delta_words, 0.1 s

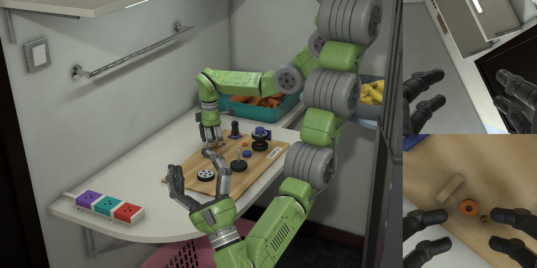R -4 912 1765, 0 100 0, 25 0 -97, 44, tips 19 -30 131, 18 30 131, -18 29 131, -18 -29 131. L -43 543 972, -36 -73 58, -89 45 1, 61, tips 19 39 147, 18 -39 147, -18 -39 147, -18 39 147. Base. Camera 1697, -2 44 90, 100 4 0

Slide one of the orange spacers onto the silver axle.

R down 5 near 1 tipaway 0 close 7t500501500i500494500m500495500r500505500 L right 0 open 1t500500500i500500500m500499500r500501500 B500500500
